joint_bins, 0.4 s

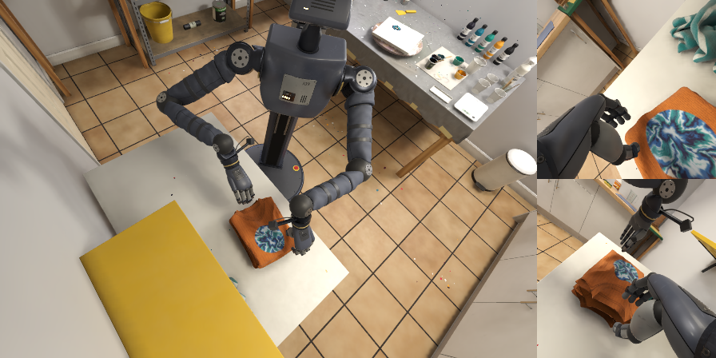R joints 40 53 -52 125 49 -56 21, 479 -125 148, 13 11 -98, 73 66 17, 44, tips 15 17 125, 21 76 126, 4 77 125, -12 77 122, -28 79 109. L joints 63 13 -60 74 32 -99 80, 633 83 134, -17 -12 -98, -80 -56 21, 42, tips 15 -18 124, 21 -75 125, 4 -75 125, -13 -75 122, -28 -78 109. Torso joints 705. Base. Camera 862 -96 1040, -46 6 -89, -14 98 13

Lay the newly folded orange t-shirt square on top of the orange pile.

128 128 128 128 128 128 128 116 128 128 128 128 128 128 128 128 128 128 128 128 128 128 128 127 129 127 131 128 130 126 111 128 128 128 128 128 128 128 128 128 128 128 128 128 128 128 128 128 128 128
